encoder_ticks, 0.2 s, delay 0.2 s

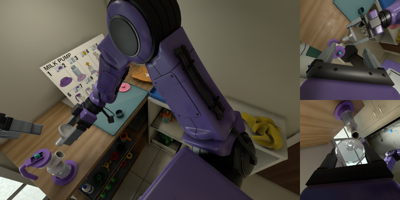R joints 143 -6 4 112 -112 69 37, 488 -23 936, 12 85 -51, -91 30 29, 79. L joints 96 39 103 96 82 101 -17, 493 53 1044, -5 -46 -89, -71 -61 36, 84. Torso joints 688. Base. Camera 104 -56 1401, 45 -47 -76, -72 -69 0
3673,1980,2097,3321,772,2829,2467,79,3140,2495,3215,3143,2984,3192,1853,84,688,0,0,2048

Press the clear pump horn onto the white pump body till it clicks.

3670,1982,2098,3322,774,2830,2464,66,3277,2427,3031,3189,2839,3335,1646,84,688,0,0,2048
